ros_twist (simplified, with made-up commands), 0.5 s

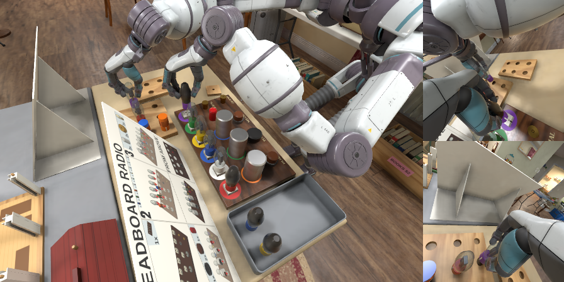R 997 -30 112, 0 -1 -100, 87 -49 0, 30, tips 22 31 153, 30 82 154, 5 81 154. L 818 59 135, 0 1 -100, -89 46 0, 30, tips 22 -32 153, 29 -84 154, 6 -82 154. Camera 921 612 562, -21 -59 -78, -95 33 1

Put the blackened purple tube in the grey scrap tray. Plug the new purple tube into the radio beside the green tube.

right_twist: {linear: {x: -0.027, y: 0.007, z: 0.061}, angular: {x: 0.01, y: 0.01, z: 1.08}}
right_gripper: {position: 0.014}
right_thumb: {thumb_x: 0.003, thumb_y: 0.022, thumb_z: -0.008}
right_index: {index_x: -0.001, index_y: -0.015, index_z: -0.005}
right_middle: {middle_x: 0.001, middle_y: -0.007, middle_z: -0.002}
left_twist: {linear: {x: -0.129, y: 0.100, z: 0.143}, angular: {x: -0.01, y: 0.01, z: -0.02}}
left_gripper: {position: 0.015}
left_thumb: {thumb_x: 0.000, thumb_y: 0.000, thumb_z: 0.000}
left_index: {index_x: 0.000, index_y: 0.000, index_z: 0.000}
left_middle: {middle_x: 0.000, middle_y: 0.000, middle_z: 0.000}
